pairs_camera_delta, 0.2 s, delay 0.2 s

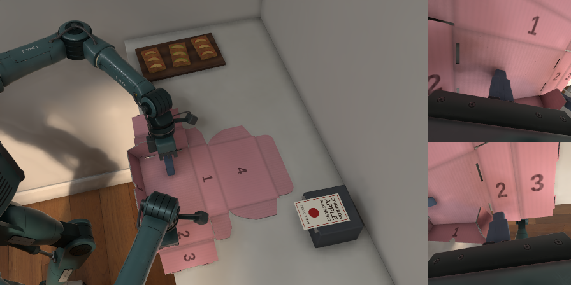R -119 214 1130, -6 38 92, 25 90 -36, 0. L -119 75 1267, 11 83 54, 23 51 -83, 0. Base. Camera 1932, -1 -60 -80

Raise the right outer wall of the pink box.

R: position x=-39 y=+46 z=-7 rotation rx=+6.9 ry=+17.2 rz=-5.6 grip=+1 | L: position x=-3 y=+11 z=+15 rotation rx=+0.6 ry=-0.8 rz=+0.7 | base forward=+0 left=+0 turn_left=+0.0
